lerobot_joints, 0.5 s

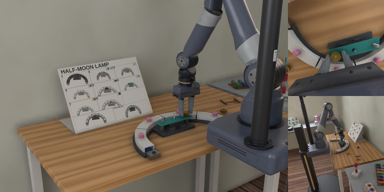R joints -15 35 116 1 29 -167, 369 88 68, -1 1 -100, -2 100 1, 38. Torso joints 580. Base. Camera -697 984 612, 80 -51 -32, -55 -84 -1
{"j1.pos": -15.5, "j2.pos": 35.3, "j3.pos": 115.9, "j4.pos": 1.2, "j5.pos": 29.1, "j6.pos": -166.6, "grip.pos": 35, "t1.pos": 580.5, "forward.pos": 0.0, "left.pos": 0.0, "turn_left.pos": 0.0}

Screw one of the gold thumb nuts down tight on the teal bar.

{"j1.pos": -15.3, "j2.pos": 35.4, "j3.pos": 115.8, "j4.pos": 1.1, "j5.pos": 29.1, "j6.pos": -166.7, "grip.pos": 21, "t1.pos": 580.5, "forward.pos": 0.2, "left.pos": -0.2, "turn_left.pos": 0.0}
